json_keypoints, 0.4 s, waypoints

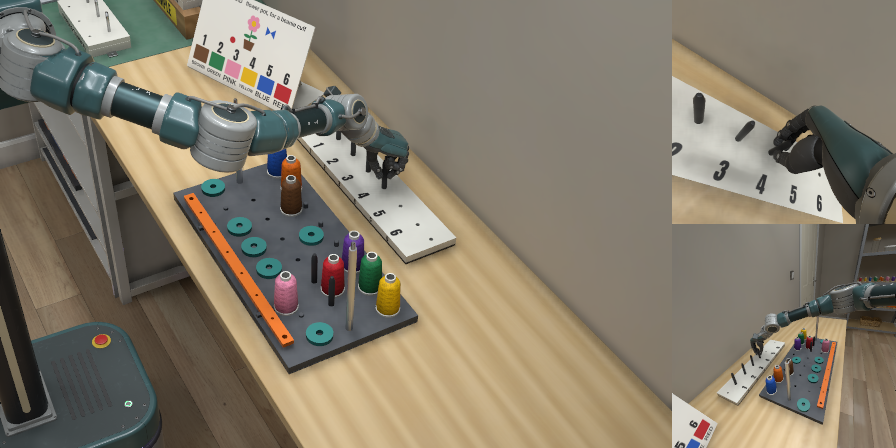R 712 -262 868, 2 2 -100, 100 -6 2, 4, tips 15 36 125, 24 55 126, 6 55 125, -10 41 61, -22 40 55. Base. Camera -128 -1621 2140, 35 66 -67, 89 -45 2
{"arm": {"points": [710.3, -263.9, 988.1, 700.5, -260.9, 867.9, 724.4, -262.3, 868.3], "thumb": [15.3, 35.9, 124.5], "index": [24.3, 54.5, 125.7], "middle": [6.1, 55.3, 124.8], "ring": [-10.3, 40.6, 60.7], "little": [-21.6, 40.3, 54.7]}, "base": [0.0, 0.0, 0.000]}

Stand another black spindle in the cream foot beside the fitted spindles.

{"arm": {"points": [710.3, -263.9, 988.0, 698.1, -260.7, 867.8, 726.8, -262.4, 868.3], "thumb": [15.2, 33.0, 124.6], "index": [24.4, 57.7, 125.9], "middle": [6.1, 57.8, 124.8], "ring": [-10.6, 40.8, 60.6], "little": [-21.2, 40.2, 54.5]}}
